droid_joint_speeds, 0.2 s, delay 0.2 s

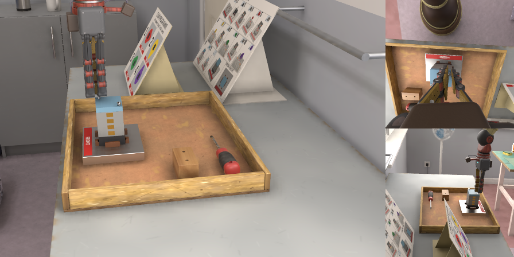R joints -26 17 40 100 0 23 -167, 460 211 142, 0 0 -100, -24 97 0, 7. Torso joints 352. Base. Camera 616 -842 494, 5 92 -40, 100 -5 0

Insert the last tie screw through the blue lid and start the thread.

[-0.01, 0.18, -0.29, 0.18, 0.00, -0.06, 0.01, 1.00, 0.000, 0.000, 0.000, 0.00]
